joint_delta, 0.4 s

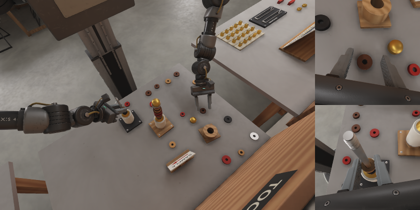R joints 72 40 -121 109 -20 7 -138, 359 -113 156, -19 68 -70, 96 27 0, 25. L joints 53 41 -114 82 11 -20 -100, 556 246 39, 61 -35 -71, -49 -87 0, 53. Torso joints 867. Base. Camera 788 -123 756, -48 22 -85, 57 81 -11

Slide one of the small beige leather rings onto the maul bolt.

R475489498466512509481516 L477478502449514524500460
